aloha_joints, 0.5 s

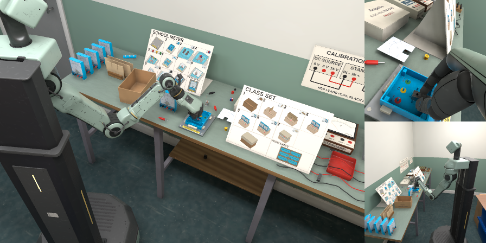R joints 56 28 97 -23 -92 55, 397 -580 858, 24 -10 -97, -39 -92 0, 0, tips 19 43 148, 21 71 150, 8 54 76, -14 52 67. Torso joints 539. Base. Camera -829 -600 1947, 73 5 -68, 9 -100 2
[0.978, 0.483, 1.693, -0.406, -1.598, 0.952, 0.00, 0.019, 0.043, 0.148, 0.021, 0.071, 0.150, 0.008, 0.054, 0.076, -0.014, 0.052, 0.067, 0.539, 0.000, 0.000, 0.000]

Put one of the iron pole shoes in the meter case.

[0.974, 0.468, 1.685, -0.410, -1.573, 0.974, 0.01, 0.021, 0.056, 0.144, 0.023, 0.058, 0.145, 0.008, 0.053, 0.077, -0.013, 0.051, 0.068, 0.539, 0.000, 0.000, 0.000]
